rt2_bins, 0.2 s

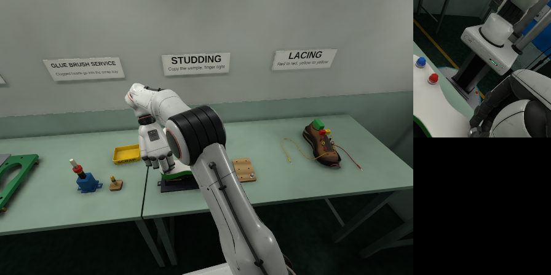R 556 186 148, 0 -2 -100, -98 -21 0, 3, tips 21 53 176, 34 77 178, 9 76 178, -14 61 79, -32 60 72. Base. Camera 24 139 761, 73 -17 -67, -22 -97 0

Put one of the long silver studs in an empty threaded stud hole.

0 128 128 128 128 128 65 255 127 123 130 128 130 129 128 131 129 128 128 128 128 128 128 128 128 128
